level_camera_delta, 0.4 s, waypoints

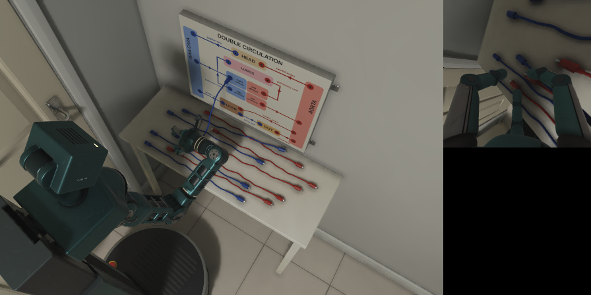R -198 1208 731, -54 71 46, 56 71 -44, 42, tips 0 -29 152, 25 15 152, -25 15 152. Base. Camera 1262, -2 87 50, 100 2 0

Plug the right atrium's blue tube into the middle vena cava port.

R514513521499501502499t500500500i500500500m500500500 B500500500
